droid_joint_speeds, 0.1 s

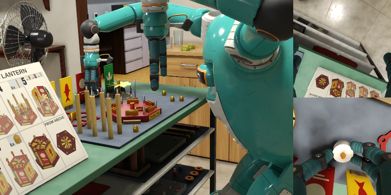R joints 117 75 -93 93 103 -77 -40, 556 -279 79, 0 1 -100, 16 99 1, 24, tips 0 -21 145, 12 20 147, -12 19 147. L joints 141 115 -84 129 -60 105 131, 327 354 254, 0 1 -100, 11 99 1, 126, tips 0 75 145, 12 -74 147, -12 -74 147. Torso joints 383. Base. Camera 355 1257 445, 0 -97 -26, -100 1 -4

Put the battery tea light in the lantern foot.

[0.36, 0.15, -0.14, 0.73, 0.08, -0.02, 0.72, 0.93, 0.000, 0.000, 0.000, 0.000, 0.000, 0.000, 0.000, 0.000, 0.000, 0.00, -0.01, 0.00, 0.00, 0.00, 0.00, 0.00, 0.00, 0.000, 0.000, 0.000, 0.000, 0.000, 0.000, 0.000, 0.000, 0.000, -0.001, 0.000, 0.000, 0.00]
